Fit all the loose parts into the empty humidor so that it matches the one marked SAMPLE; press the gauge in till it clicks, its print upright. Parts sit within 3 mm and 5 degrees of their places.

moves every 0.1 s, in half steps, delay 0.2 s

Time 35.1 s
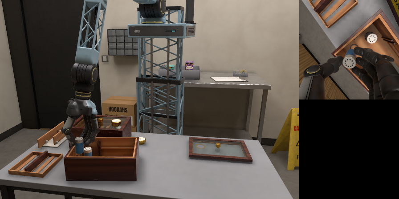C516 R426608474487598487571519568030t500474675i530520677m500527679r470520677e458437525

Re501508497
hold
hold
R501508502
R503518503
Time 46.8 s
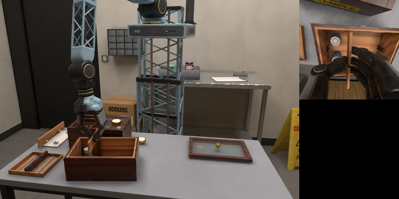C516 R439608486512599493599488499000t500487676i530510678m500510678r470511678e441433535

R500504504502500499500
R500506500504500500500
R502512499504500500500
R502512499
R500510500
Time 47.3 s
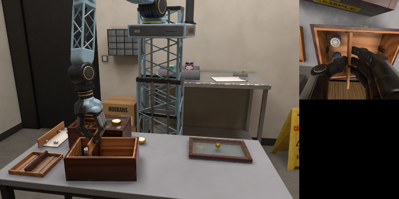C516 R438610486512599494599488499000t500487676i530510678m500510678r470511678e441435534

R498508501
R500508500
R500508500
R500506500504500500500
R499504498506500499500
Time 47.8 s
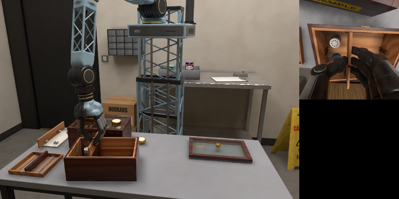C516 R439613486512599495599488499000t500487676i530510678m500510678r470511678e442438533

R501504497504500500500e517506488
hold
hold
hold
R500510500
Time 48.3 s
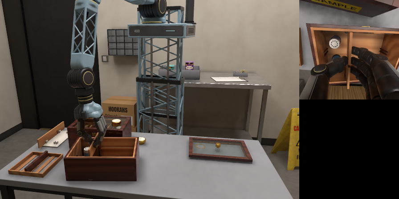C516 R439614486512599499599488498000t500487676i530510678m500510678r470511678e444440531

R500524500
R498538501
R498546501
R500550500
R500550500
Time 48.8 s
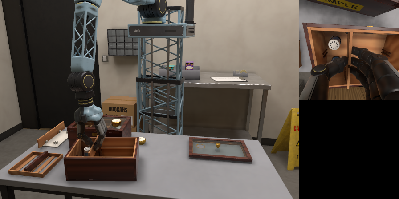C516 R439619486512599499599488498000t500487676i530510678m500510678r470511678e444444531

R500542500
R501534502
R501524502t500523488m500487494r500486494
R500518500
hold
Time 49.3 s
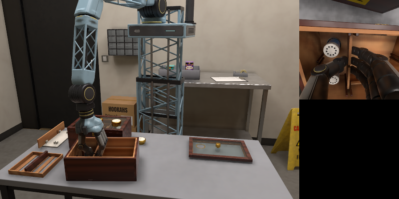C516 R438630486512599499599488498000t500487676i530510678m500510678r470511678e443456530

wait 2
Rt500518492i500489496m500490496r500489496
R500498500t500506498i500496499m500497499r500496499
Rt500499500i500501500m500501500r500501500
hold
Rt500500499r500501499
Rt500500499i500501499m500501499
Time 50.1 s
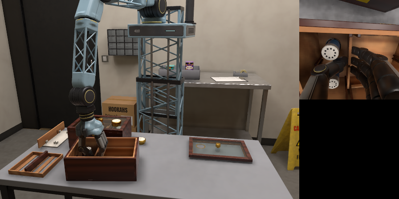C516 R438633486512599499599488498003t500485676i530511679m500512678r470512679e443458529

Rt500497500i500503500m500503500r500503500
Rt500493500i500508500m500507500r500507500
Rt500493500i500507500
Rt500496500i500504500m500504500r500504500
R501496502t500499500m500501500r500501500
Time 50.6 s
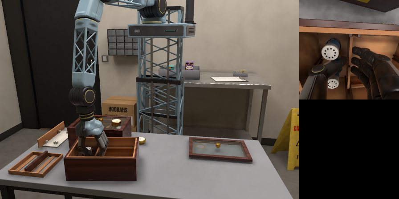C516 R438633486512599498599488498012t500481676i530516678m500516678r470516678e443458529

R501484502
R500466500
R497442499
R496426502500504500500t500499500i500501500m500501500r500501500e507430506
R489426509502514499500
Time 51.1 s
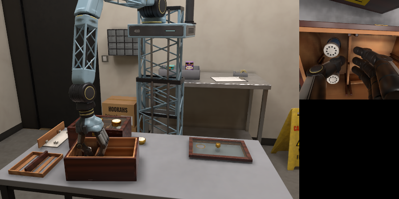C516 R438628486511599498599488498017t500479676i530519678m500519678r470519678e443454530

R481436515502526499500
R467456524502540499500m500501500
R457474532502552499500
R454488538499560498500
R451492537499564498500
